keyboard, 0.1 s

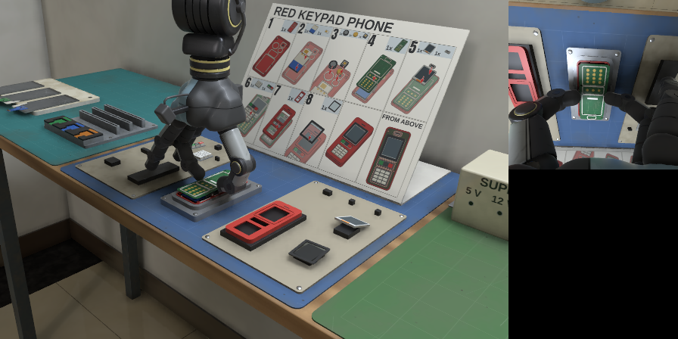R -61 371 767, 0 100 0, -73 0 68, 37, tips 0 -33 158, 30 116 164, 0 28 160, -30 115 164. Camera 398, 1 41 91, 100 -3 0

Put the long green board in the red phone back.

> f1 x3
